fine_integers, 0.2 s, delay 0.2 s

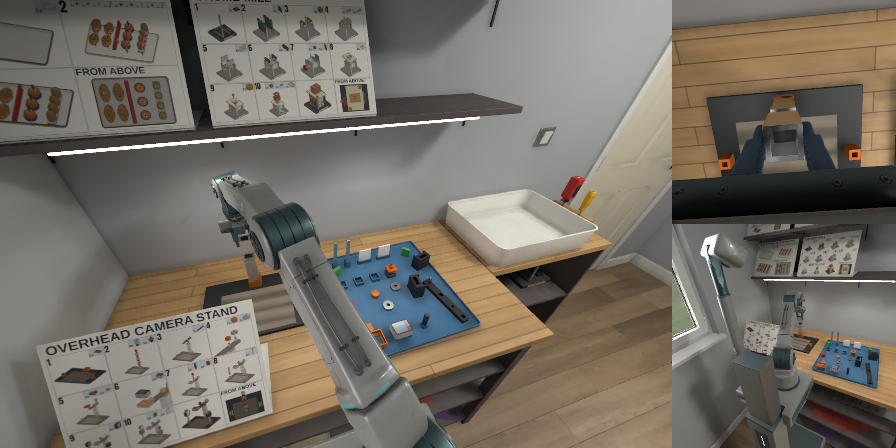R 734 214 214, 14 -1 -99, -2 -100 0, 36. Base. Camera 7 124 775, 77 -24 -59, -30 -96 0
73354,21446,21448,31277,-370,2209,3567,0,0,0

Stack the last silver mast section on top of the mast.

73375,21485,20532,31273,-367,2226,0,-5,-2,2
